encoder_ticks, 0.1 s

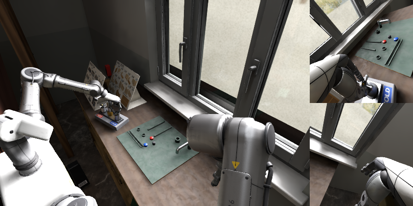R joints 85 109 -45 102 -89 98 -137, 455 -480 1224, 0 1 -100, 88 -48 0, 104, tips 9 -10 133, 25 112 135, 7 113 135, -11 113 131. L joints 102 90 -118 113 109 -27 -8, 604 405 901, -2 -2 -100, -80 60 1, 8, tips 16 -33 134, 17 -66 135, 7 -49 68, -11 -47 60. Torso joints 621. Base. Camera 101 -566 1690, 55 61 -57, 71 -70 -5
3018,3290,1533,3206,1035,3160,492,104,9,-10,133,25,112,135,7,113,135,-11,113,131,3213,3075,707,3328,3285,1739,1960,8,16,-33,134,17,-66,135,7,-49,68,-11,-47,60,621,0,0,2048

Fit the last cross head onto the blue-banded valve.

3018,3291,1533,3206,1035,3160,492,104,9,-10,133,25,112,135,7,113,135,-11,113,131,3209,3074,705,3329,3281,1745,1962,0,16,-43,131,19,-57,133,7,-49,68,-11,-47,60,621,0,0,2048
